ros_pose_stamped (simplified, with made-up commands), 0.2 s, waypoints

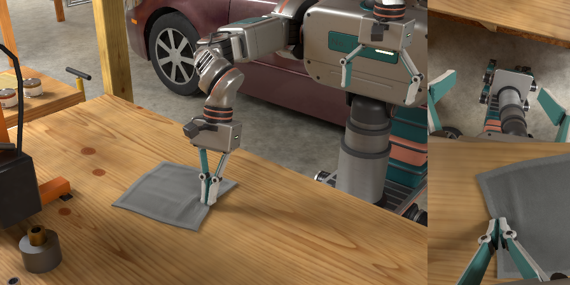R 748 -35 921, 25 7 -97, 27 -96 0, 3. L 387 161 1107, 0 0 -100, 0 -100 0, 144. Camera 1394 589 1552, -64 -60 -48, -68 73 -2
right_pose: {position: {x: 0.7482, y: -0.0352, z: 0.9214}, orientation: {x: -0.982, y: -0.134, z: -0.131, w: 0.018}}
right_gripper: {position: 0.0027}
left_pose: {position: {x: 0.3866, y: 0.1605, z: 1.1071}, orientation: {x: 1.000, y: 0.001, z: 0.000, w: 0.001}}
left_gripper: {position: 0.1440}

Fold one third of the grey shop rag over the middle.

right_pose: {position: {x: 0.7497, y: -0.0407, z: 0.9277}, orientation: {x: -0.982, y: -0.128, z: -0.122, w: 0.066}}
right_gripper: {position: 0.0021}
left_pose: {position: {x: 0.3867, y: 0.1606, z: 1.1070}, orientation: {x: 1.000, y: 0.001, z: -0.001, w: 0.001}}
